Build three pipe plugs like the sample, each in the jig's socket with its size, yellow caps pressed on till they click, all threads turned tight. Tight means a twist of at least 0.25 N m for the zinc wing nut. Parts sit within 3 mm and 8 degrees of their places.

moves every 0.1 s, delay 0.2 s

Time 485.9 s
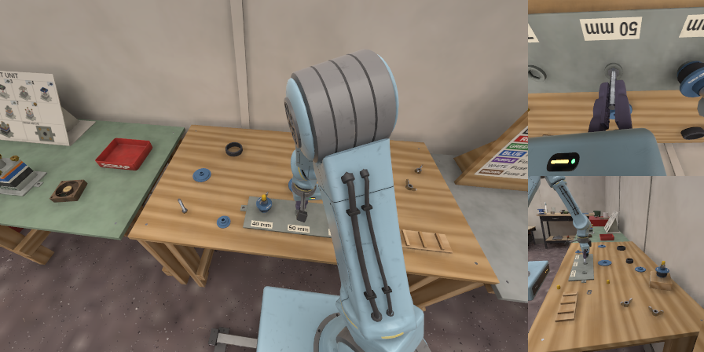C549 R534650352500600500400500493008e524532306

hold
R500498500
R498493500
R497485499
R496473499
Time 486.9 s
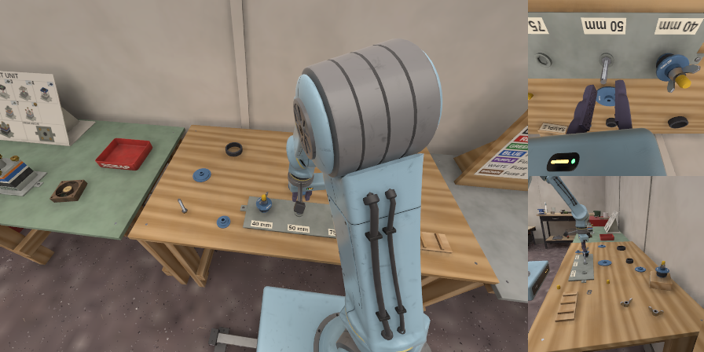C549 R528637351500600501401500487029e525526295

R441501491500482500500e477506492
R440500491500482500500e475508493
R439501491500481501500e476509495
R441503491500481501500
R446509491500483500500
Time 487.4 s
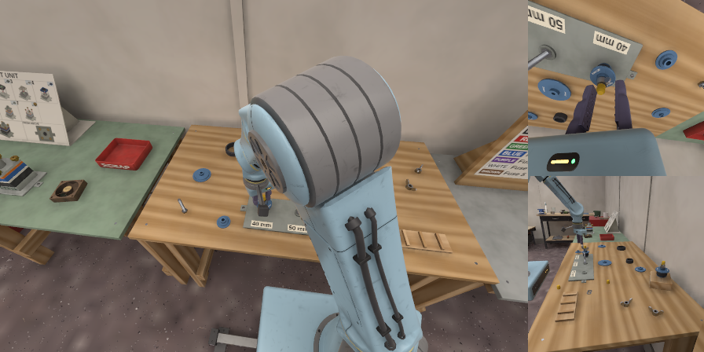C549 R494635346501600500412501453029e512529289

R455518493500486500500
R471530496500491501500
R486534498500496501500
R496528500
R500518500
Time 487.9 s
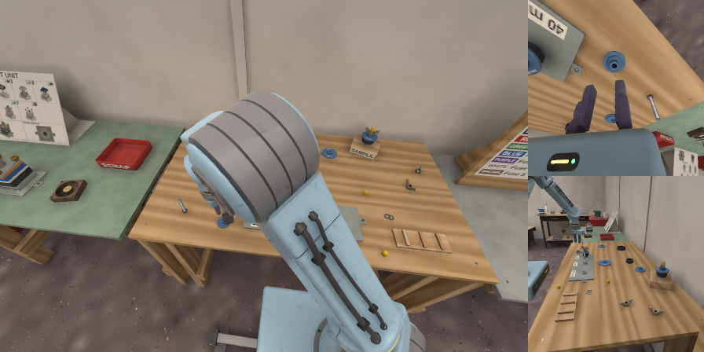C549 R470645342500600500427500432029e499538293

hold
R500501500
hold
hold
R499507501
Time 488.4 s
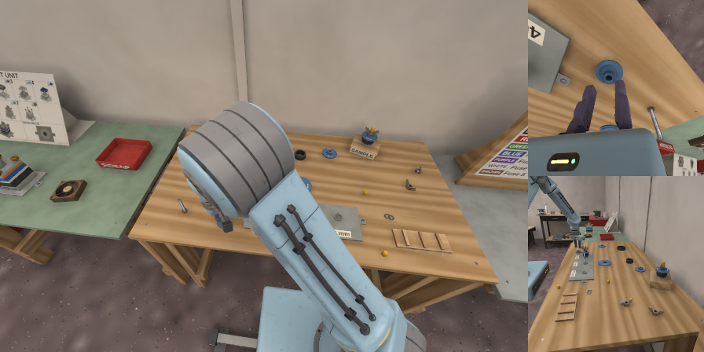C549 R470652342500600500427500432029e498540295

R499514501
R499516501
R501514501
R502509502
R502504502
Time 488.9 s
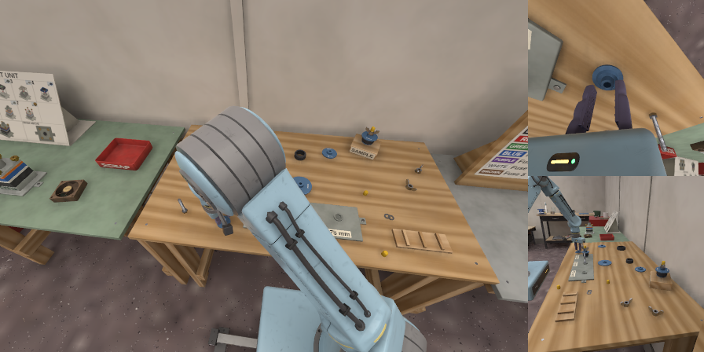C549 R469657343500600500427500431029e496543297

R501500501
hold
R500499500500500500471
hold
R500500500
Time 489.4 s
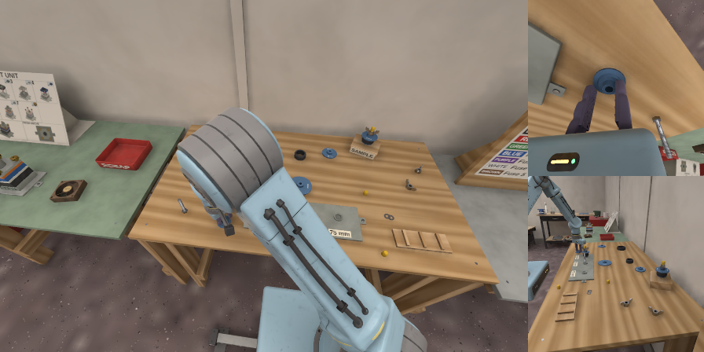C549 R470659344500600500427500432029e495544299

hold
hold
hold
hold
hold
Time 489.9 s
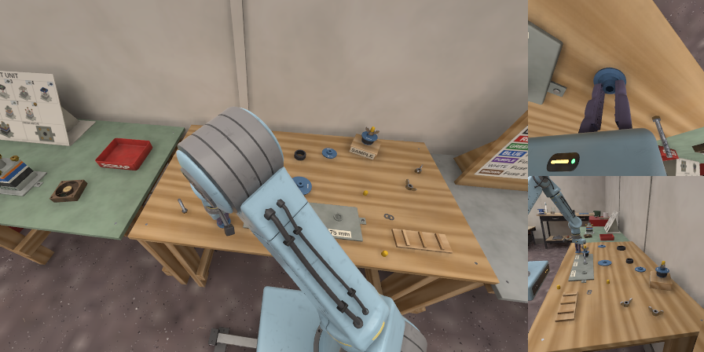C549 R470658344500600500427500432016e495544299

R500492500
R500481500
R500468500e509485484
R502460501
R511458502500503500500
